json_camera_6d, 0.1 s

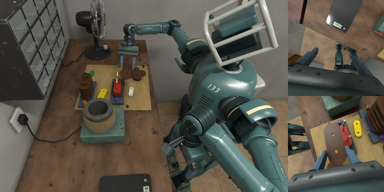R -98 -175 1099, -10 95 31, -99 -10 0, 57. L 121 200 607, -7 68 73, -30 -71 64, 110. Base. Camera 1747, 6 -69 -72
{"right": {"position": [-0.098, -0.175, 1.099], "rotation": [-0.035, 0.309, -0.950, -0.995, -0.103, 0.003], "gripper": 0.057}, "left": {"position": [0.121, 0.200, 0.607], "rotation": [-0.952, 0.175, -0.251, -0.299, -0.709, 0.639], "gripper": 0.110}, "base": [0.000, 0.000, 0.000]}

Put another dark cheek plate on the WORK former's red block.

{"right": {"position": [-0.104, -0.174, 1.086], "rotation": [0.052, 0.315, -0.948, -0.997, -0.031, -0.065], "gripper": 0.047}, "left": {"position": [0.122, 0.200, 0.607], "rotation": [-0.952, 0.175, -0.251, -0.299, -0.709, 0.639], "gripper": 0.110}, "base": [0.000, 0.000, 0.000]}
